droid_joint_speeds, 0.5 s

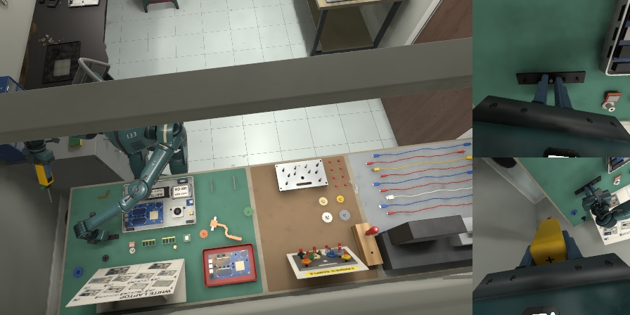R joints 116 76 -67 139 97 -105 70, 336 -289 350, 58 -8 -81, 14 99 0, 42. L joints 77 -17 -88 34 -102 83 -128, 535 -99 24, 0 1 -100, 0 100 1, 14. Torso joints 381. Base. Camera 659 643 1529, -39 -9 -92, -14 99 -3

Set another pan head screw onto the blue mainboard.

[0.00, 0.00, 0.00, 0.00, 0.00, 0.00, 0.00, 0.71, 0.00, -0.01, 0.00, -0.01, 0.00, 0.00, 0.00, 0.95, 0.000, 0.000, 0.000, 0.000]
